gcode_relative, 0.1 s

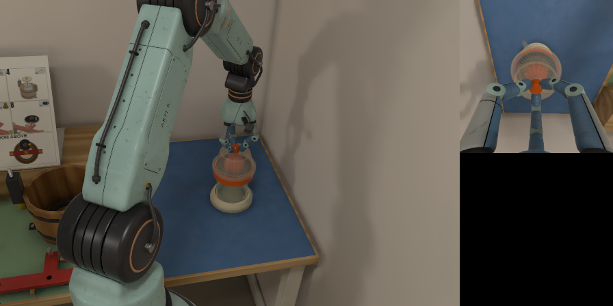R 405 -312 195, 0 0 -100, 47 88 0, 17, tips 0 -17 145, 15 8 146, -14 7 145. Base. Camera -492 -40 879, 77 -22 -60, -23 -97 6

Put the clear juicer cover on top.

G91 G1 X0.0 Y0.0 Z0.6 A0.0 B0.0 C0.0 S20.9
M100 (thumb) 0.0 -2.8 0.2
M100 (index) 2.3 1.3 0.2
M100 (middle) -2.7 1.2 0.2
